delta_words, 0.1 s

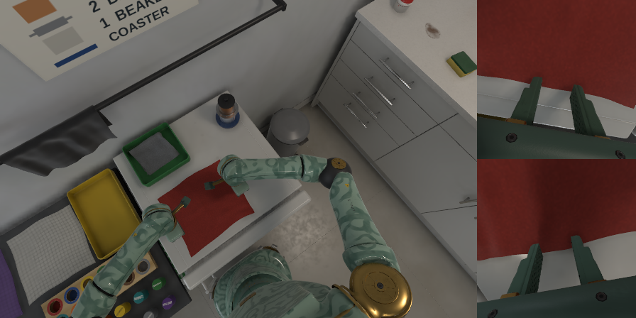R -9 915 194, 1 100 0, -57 0 82, 36. L -215 914 50, 1 100 0, 57 0 -82, 36. Base. Camera 1795, 0 95 31, 100 0 0

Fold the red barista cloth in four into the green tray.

R right 1 down 13 near 1 L right 2 down 13 tipaway 0 B500500500
